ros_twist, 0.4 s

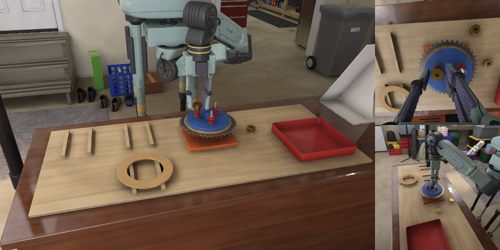R 728 -25 126, 0 0 -100, 7 100 0, 34. Base. Camera 1520 -257 520, -84 21 -50, 24 97 1

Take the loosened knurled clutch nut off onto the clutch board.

twist: {linear: {x: 0.000, y: 0.001, z: 0.000}, angular: {x: 0.00, y: 0.00, z: -0.36}}
gripper: {position: 0.015}
cmd_vel: {linear: {x: 0.000, y: 0.000}, angular: {z: 0.000}}
